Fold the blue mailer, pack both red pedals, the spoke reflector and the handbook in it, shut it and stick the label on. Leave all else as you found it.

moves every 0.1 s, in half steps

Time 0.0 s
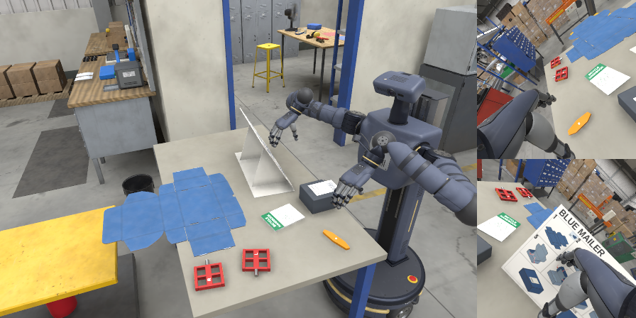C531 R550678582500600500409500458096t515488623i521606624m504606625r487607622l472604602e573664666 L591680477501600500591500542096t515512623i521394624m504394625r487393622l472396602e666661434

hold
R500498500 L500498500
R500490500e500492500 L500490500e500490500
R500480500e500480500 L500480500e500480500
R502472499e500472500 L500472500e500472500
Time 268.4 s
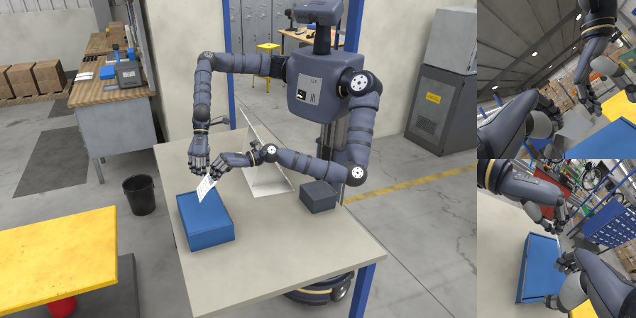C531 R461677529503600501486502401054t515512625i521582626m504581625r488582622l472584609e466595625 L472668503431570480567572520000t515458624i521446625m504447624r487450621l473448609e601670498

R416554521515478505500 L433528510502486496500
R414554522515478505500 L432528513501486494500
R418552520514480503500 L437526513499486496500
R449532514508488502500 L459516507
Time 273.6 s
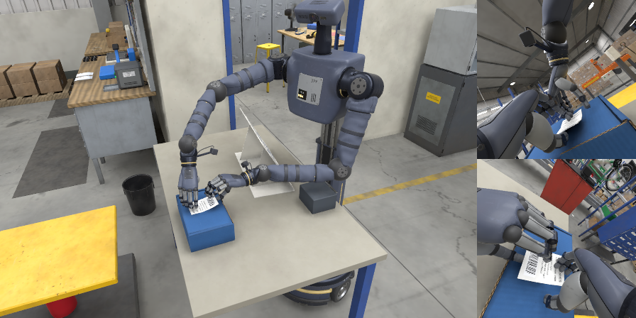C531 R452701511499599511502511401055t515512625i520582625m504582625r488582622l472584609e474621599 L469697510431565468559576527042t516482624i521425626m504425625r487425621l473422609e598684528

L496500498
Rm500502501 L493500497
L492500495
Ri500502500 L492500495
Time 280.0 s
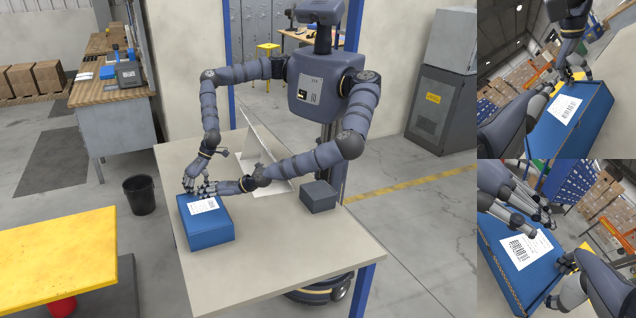C531 R454702530499600499428498431055t515512625i521583626m504581625r488582622l472584609e466613617 L475701502465593507591536482027t556396574i526356596m504352608r482355597l460377585e585628476

L440570522i500500499l500499498
L452564515500498500500i500501501
Ri500497499 L473558506t501501500
Rm500504501 L487548499l500499499
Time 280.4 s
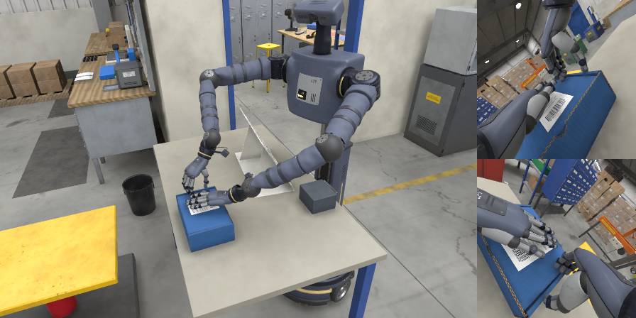C531 R453702530499600499428498431054t515512624i521581625m504581625r488582622l472584609e466613617 L467714505465593507592536483028t555396574i526357597m504350606r483355597l461378587e573635486

L495538496500500500500t501500500
Ri500501500 L498528497l499498498
L502522499t499499500l499498498
L508520502m500503502
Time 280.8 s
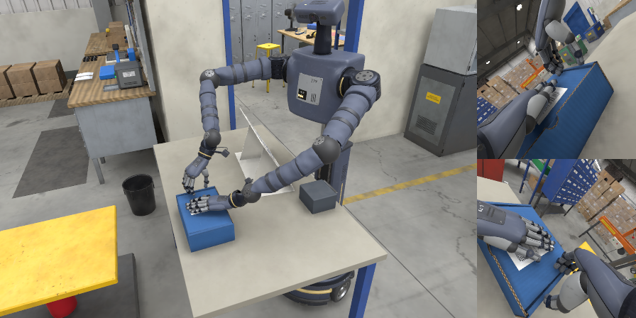C531 R454702530499600499428499431054t515512624i521581625m504582625r488582622l472584609e466613617 L467719505463593507591537483030t556396574i526356596m504346601r482355597l460376584e571639490

L515516505m500500499
L527514509m501504503l500501500
L536514512t501501500m501501500l500501501
L542512513i501501501m502504503r500502502
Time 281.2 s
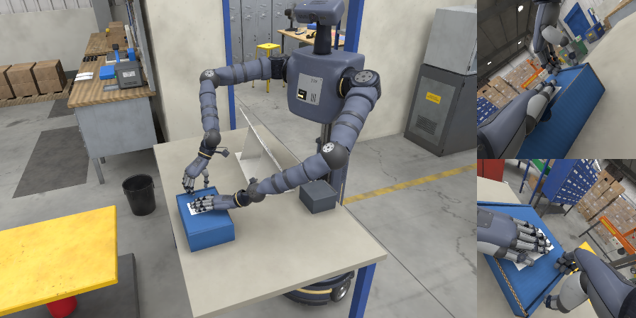C531 R454702530499600499428499431054t515512624i521581625m504582625r488582622l472584609e466613617 L472719507463593507591538483031t556396574i526356596m503345600r482354596l460377584e578643487

L546512515t501500500m502502500
Rm500503502 L548512514i501501502m502504503
L548512514t499499500m502503501r500502503
L548510514i500502503m501502500r500503504
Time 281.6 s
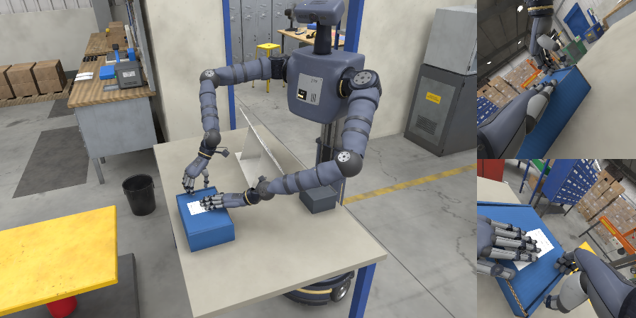C531 R454702530499600499428499431054t515512624i521581625m504581625r488582622l472584609e466613617 L482720510463593507591538483031t556396574i527355595m505345598r482353595l460377585e589650485

L548510514i500504504m501502502r501504504
L546510515i500505505m501503503r501504505
L545510514t501501500i500504504
L536510512i500503502m500502503r501504505
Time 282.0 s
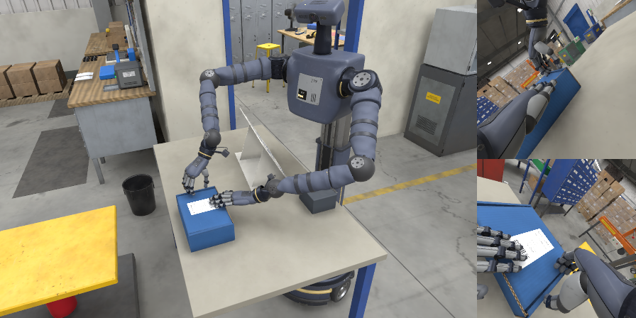C531 R454702530499600499428498431054t515512624i521581625m504581625r488582622l472584609e466613617 L491720513463593507591538483030t556396574i527356596m505346599r482354596l460377585e600655484

L520510506t500501500i500502502m500502504r501503503
Rt501500499 Lt499500500
Lt500499500i501503503m500503504r501504504
Lt499499500m500502502r501505505
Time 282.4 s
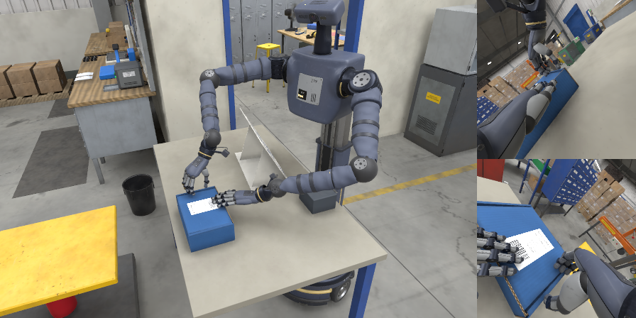C531 R454702530499600499428498431054t515512624i521581625m504581625r488582622l472584609e466613617 L492720514463593507591538483030t556396574i527357596m505345600r482354596l460377585e603656484

Rt501500500 L501500497t500499500i501503504m500503504
L498482494i501501502m500502503
Rm500504502 L487466487i500501502r501505505
L466466474t501501500i500499500r500501502
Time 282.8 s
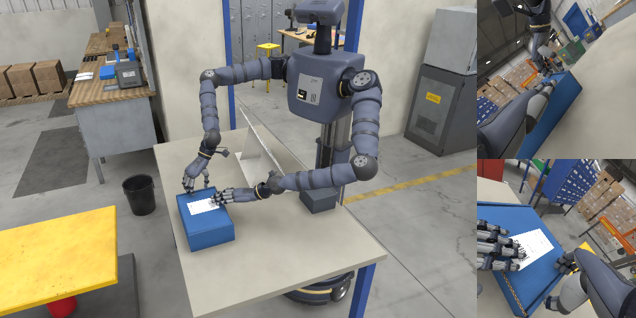C531 R454702530499600499428498431054t515512624i521581625m504581625r488582622l472584609e466613617 L491716512464593507591537483028t556396574i527358599m505347603r483359601l460377585e602652482

Rt501501501 L448478465t500501500i499499499r499497498
Rm500504501 L436488456t500500501i499499498m499499499r499496496
L431492452
L432498454i500499499
